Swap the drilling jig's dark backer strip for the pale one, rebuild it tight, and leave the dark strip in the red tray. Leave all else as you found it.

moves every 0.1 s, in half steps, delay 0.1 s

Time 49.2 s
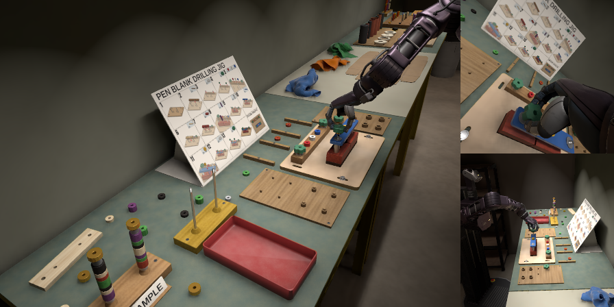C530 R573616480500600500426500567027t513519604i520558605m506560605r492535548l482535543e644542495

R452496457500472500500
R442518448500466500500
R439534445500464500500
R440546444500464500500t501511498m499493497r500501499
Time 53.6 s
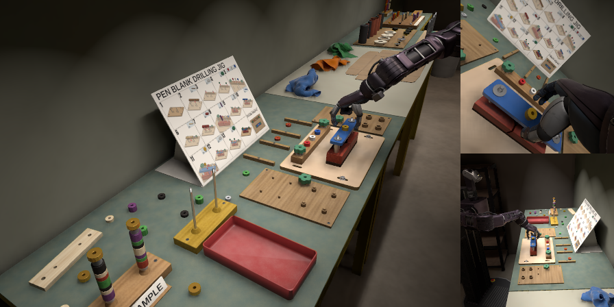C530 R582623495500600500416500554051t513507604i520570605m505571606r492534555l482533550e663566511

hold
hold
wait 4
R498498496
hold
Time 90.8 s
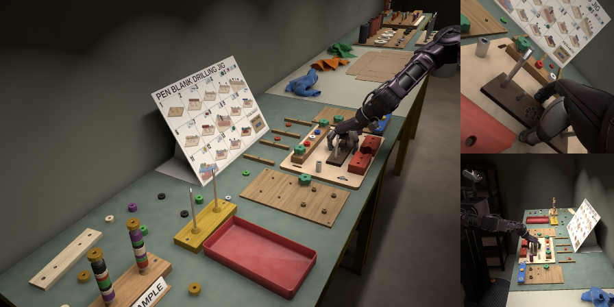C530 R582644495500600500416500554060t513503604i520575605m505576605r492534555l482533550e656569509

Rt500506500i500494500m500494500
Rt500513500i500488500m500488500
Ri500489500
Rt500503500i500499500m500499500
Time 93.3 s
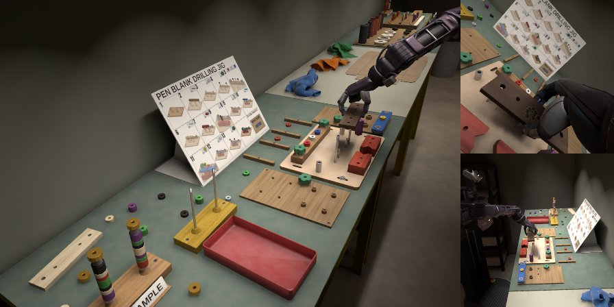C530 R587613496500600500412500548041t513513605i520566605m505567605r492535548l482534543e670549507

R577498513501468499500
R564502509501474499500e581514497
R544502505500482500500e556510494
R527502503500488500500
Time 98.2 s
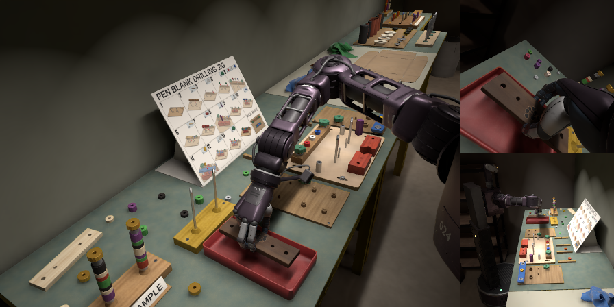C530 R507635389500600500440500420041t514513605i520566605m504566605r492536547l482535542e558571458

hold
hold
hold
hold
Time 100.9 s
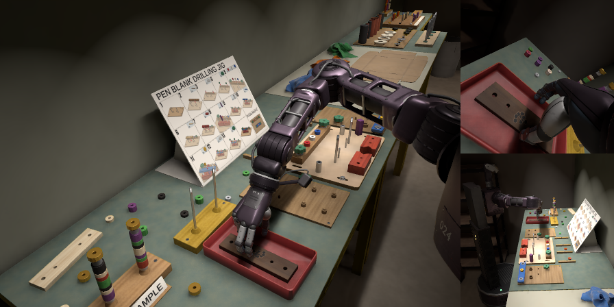C530 R506635389500600500439500421056t513505605i520574605m505574605r492534551l482533546e558573459

R439430514502534500500r500500502
R431432518502538500500l500500501
R431438518500540500500r500500502e477466481
R429440518500542500500l501500501
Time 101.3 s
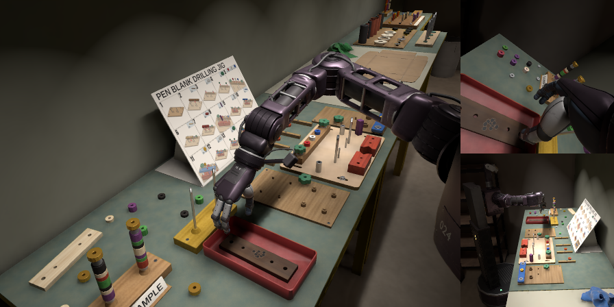C530 R495621392500600501424501436055t513505605i520573605m505573605r492534553l482532549e556568457

R431442518500542500500m501500500
R431444518500540502500r500500501
R435448516502538502500
R441456514502534502500
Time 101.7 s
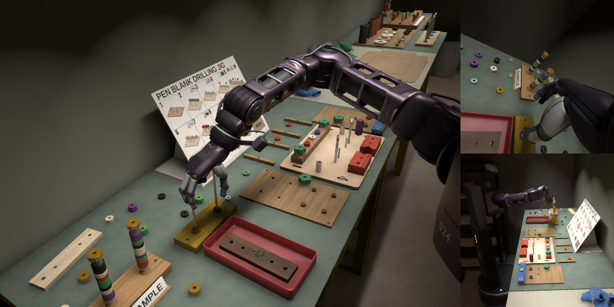C530 R480609396501600500408501460055t513505605i520573605m505573605r492534555l482532550e550562452

R455464511500528500500
R469476508500520500500
R484486503
R494494500502504502500
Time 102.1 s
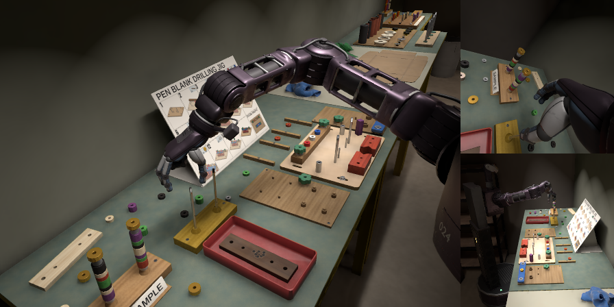C530 R470602399501600500402501479055t513505605i520573605m506573605r492534555l483532550e545558447

hold
hold
hold
hold
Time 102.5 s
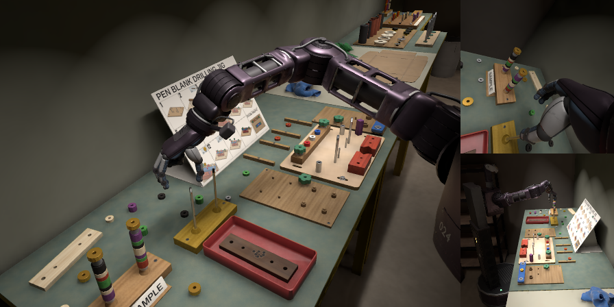C530 R469602399500600500402500481055t513505605i520573605m506573605r492534555l483532550e545557446

hold
B508502500
B521505501
B536509501
B546512501
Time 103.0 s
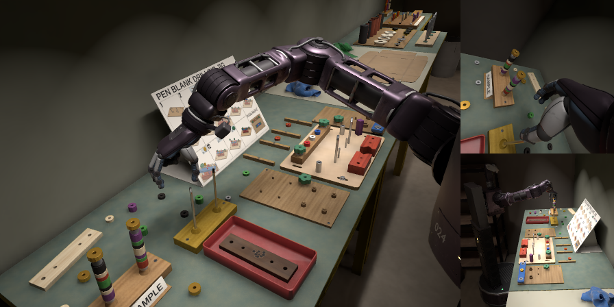C530 R465601398499600500402499481055t513505605i520573605m506573605r492534555l483532550e541557445

B553514501
B554514502
B552513502
B544511502
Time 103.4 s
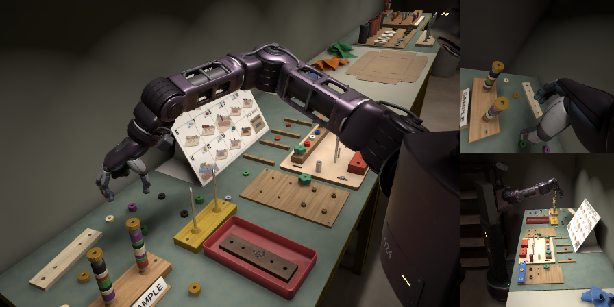C530 R440602390500600501402500480055t513505605i520573605m506573605r492534555l483532550e519557439

B533509501
B520505500
hold
hold
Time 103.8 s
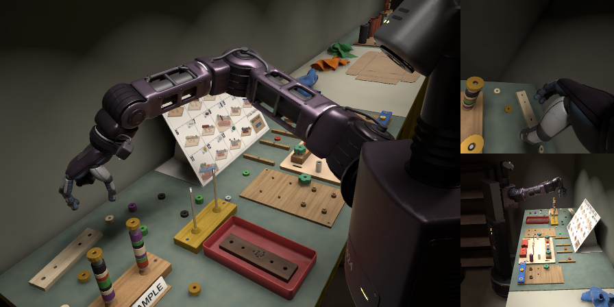C530 R427602386500600501402501480055t513505605i520573605m506573605r492534555l483532550e504557434

hold
hold
hold
hold
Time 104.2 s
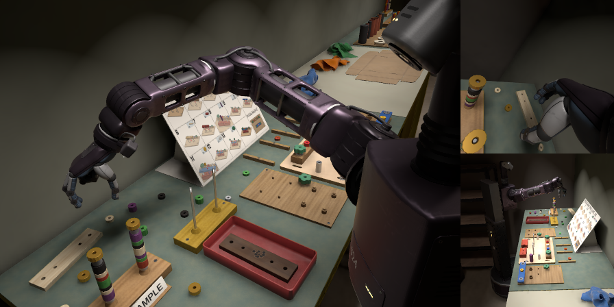C530 R429602387500600500402500480055t513505605i520573605m506573605r492534555l483532550e504557434

hold
hold
R498504500500502500500t500498500i500502500m500502500
R492510499500506500500
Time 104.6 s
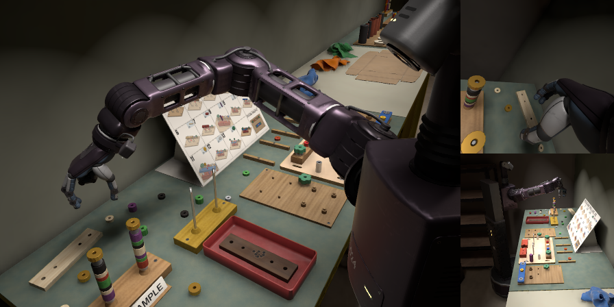C530 R428602387500600500402500480055t513505605i520573605m506573605r492534555l483532550e503557434

R482522503500512500500t500498500
R472532506500518500500
R461546509500524500500
R451554513500530502500
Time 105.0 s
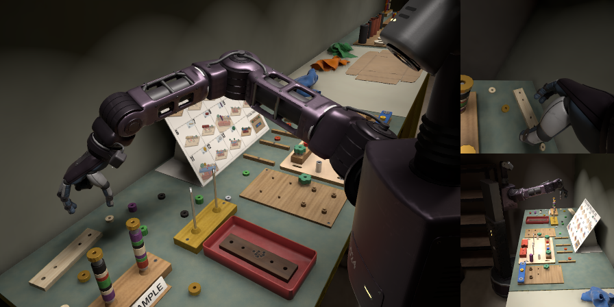C530 R424607388501600500401501490059t512503605i520575605m506575605r492534555l483532550e501559432

R445562514500534502500
R443568516502534502500
R443572516502536500500e453530451
R443574516500536500500e456534447
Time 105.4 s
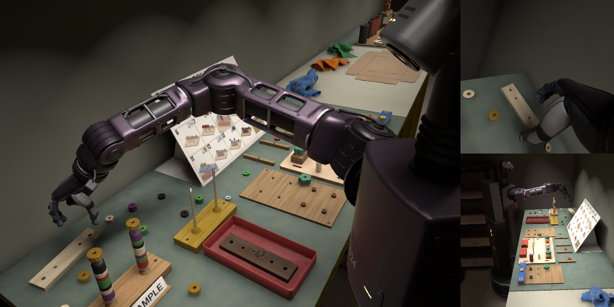C530 R412620391500600500401500513059t512503605i520575605m506575605r492534555l483532550e493564426

R447572512500534502500
R453570513500530502500
R463560509502522502500
R475548506502516502500
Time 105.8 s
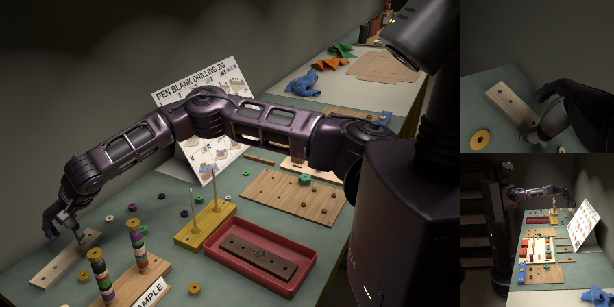C530 R402635394501600500406501534059t512503605i520575605m506575605r492534555l483532550e485572415

R488532503500510502500
R496520500
R500510500
hold
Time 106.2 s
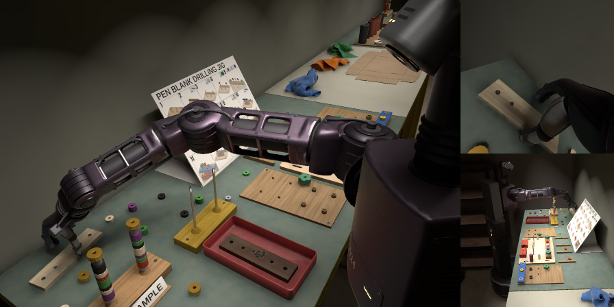C530 R399641395500600499408500540059t512503605i520575605m506575605r492534555l483532550e482577410

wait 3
R502496498
R502494498
hold
hold
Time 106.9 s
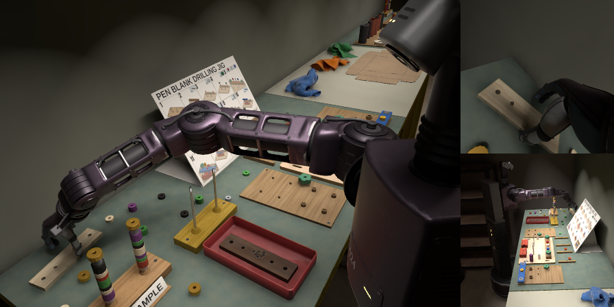C530 R399641395500600500408500540059t512503605i520575605m506575605r492534555l483532550e482578410

hold
R502504498
R502510496502500500500
R502518496
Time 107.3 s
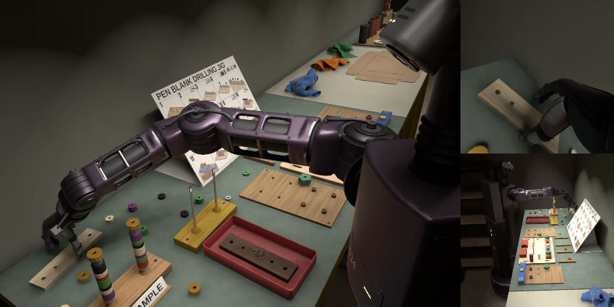C530 R399642395500600500408500540059t512503605i520575605m506575605r492534555l483532550e482578410

R502524496
R502522496
R502516498
R502506498
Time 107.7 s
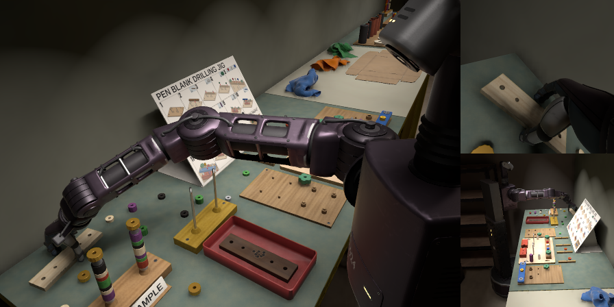C530 R399646395500600500408500540059t512503605i520575605m506575605r492534555l483532550e481580409

hold
hold
Rt500511500i500488500m500488500
hold
Rt500507500i500494500m500493500
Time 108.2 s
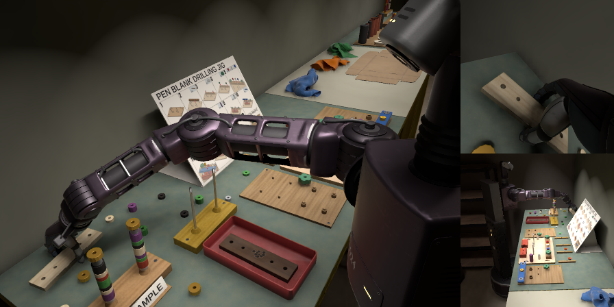C530 R399647395500600500408500540055t513505605i520573606m506573605r492534555l483532550e481581409

Rt500504499i499501499m499500499
Rt501513498i499497499m499497498r500500498l500500498
Rt502521496i499492499m499492497
R502494498t501519497i499490499m500491498r500500498
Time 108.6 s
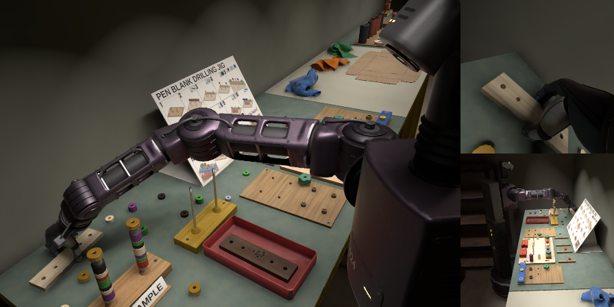C530 R399647395500600500408500540043t513512604i520568605m505568605r492534555l482532550e481581409

R502488498t501521495i499486498m500487497r499500498l501500498
R506476494m500486497r499500498
R511464489500496500500t501522495r500500498l501500498
R522450477500492500500m500488497r500500498l500500498e509460519
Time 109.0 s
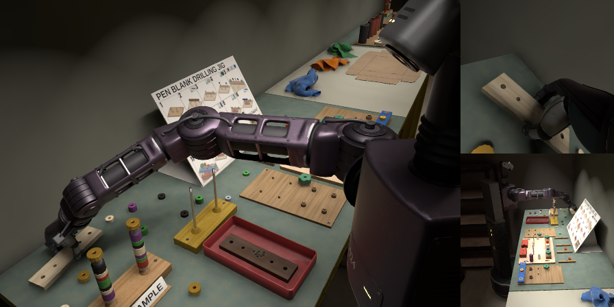C530 R399645395500600500408500540041t513512604i520566605m505566605r491534552l483533547e482580409

R533442464500486500500e512450523
R541438455500482500500i499489498r500500498l500500498
R546440449500480500500
R543448453500482498500
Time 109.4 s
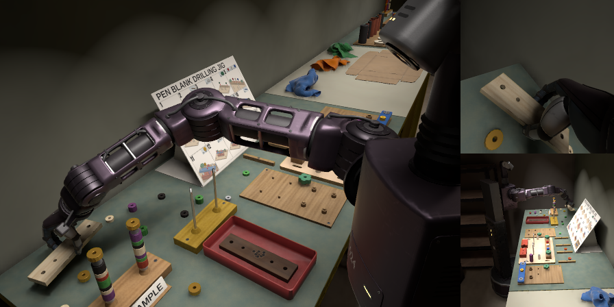C530 R404636390500600500406500533041t512512604i520566605m505566605r492534550l482533545e484571414

R539458459500484498500m500489498r500501498l500501499
R528470468500488500500
R519480479500492500500
R511488487
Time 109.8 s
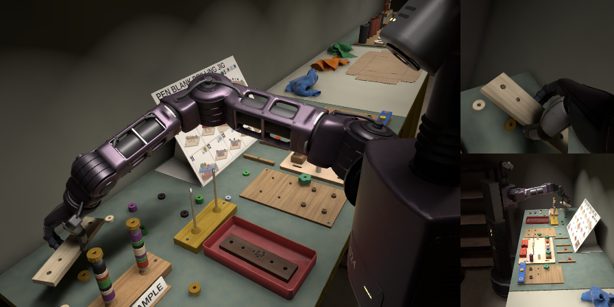C530 R412626380500600501402500521041t512512604i520566605m506566605r492535548l482533544e487566417

R507494492
R502498496500498500500
R502498498
hold
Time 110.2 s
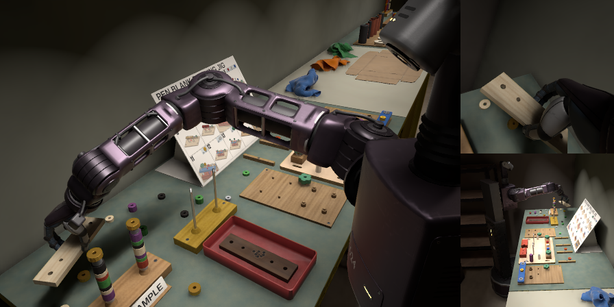C530 R413625379500600500402500519041t512512604i520566605m506566605r492535547l482533543e487565418

B499499499
B495492489
B488482474
B483474463
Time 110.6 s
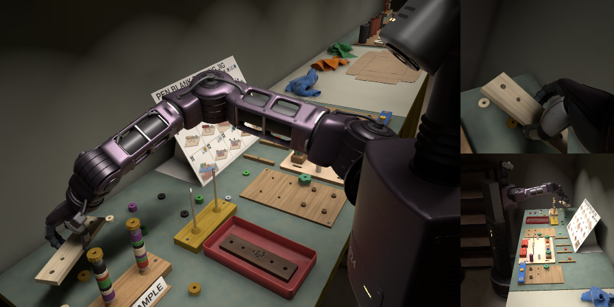C530 R414625381500600501402500520041t512512604i520566605m506566605r492535547l482534543e489565420

B483476465
B490485479
hold
B500500500
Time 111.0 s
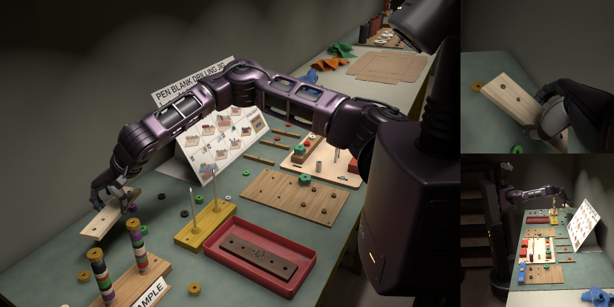C530 R427624408499600500404500529041t512512604i520566605m506566605r492535547l482534543e503565437

B500500499
B499498496
B497496494
B496495493
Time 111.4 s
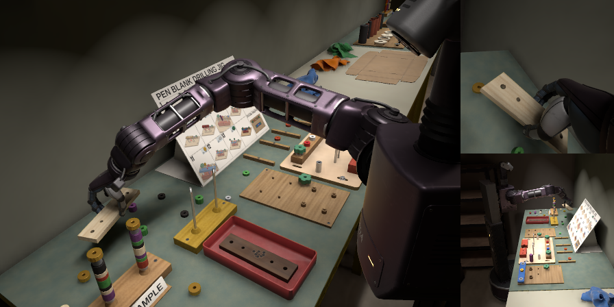C530 R426625407500600501404500529041t512512604i520566605m506566605r492535547l482534543e504565437

B496495493
B497494492
B496493491
B496493490
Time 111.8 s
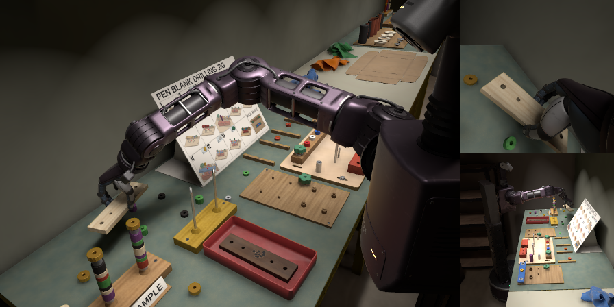C530 R429625412500600500405500531041t512512604i520566605m506566605r492535547l482534543e507565441

B495493489
B495492488
B494491488
B494491488
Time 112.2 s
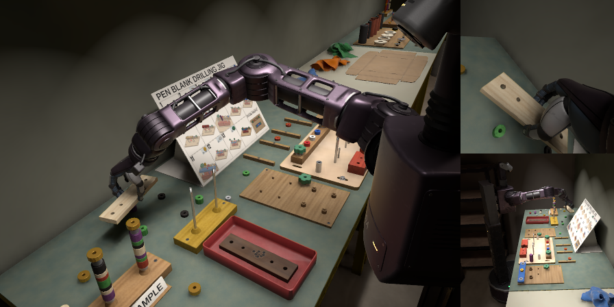C530 R434625420500600500406500534041t512512604i520566605m506566605r492535547l482534543e513565447

B494491487
B494491487
B494491487
B494492487
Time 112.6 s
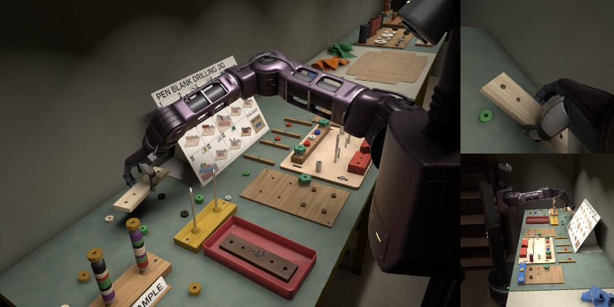C530 R439625430500600500407500538041t512512604i520566605m506566605r492535547l482534543e520565453

B495492487
B495491488
B495491489
B495492489
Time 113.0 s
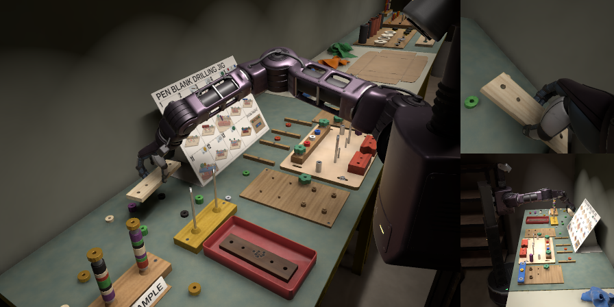C530 R445625438500600500409500541041t512512604i520566605m506566605r492535547l482534543e526565458

B495493489
B495493490
B496494491
B496495492
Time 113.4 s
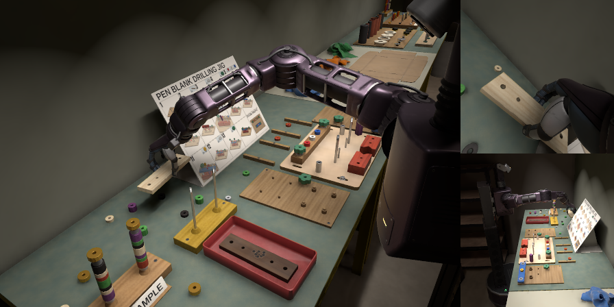C530 R451625446500600500410500544041t512512604i520566605m506566605r492535547l482534543e532565463

B497495493
B498496494
B498497495
B498498497
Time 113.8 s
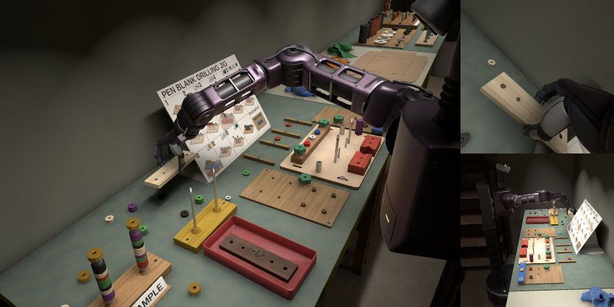C530 R454625450500600500411500546041t512512604i520566605m506566605r492535547l482534543e536565466

B499498498
hold
Ri500489499m499488497r499501499l500501500
hold
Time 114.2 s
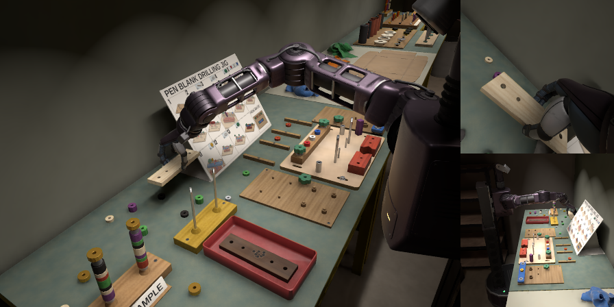C530 R456625452500600500412500547041t513512604i520566605m506566605r492535547l482534543e538565467

B499499499
hold
B499499498
B499498497
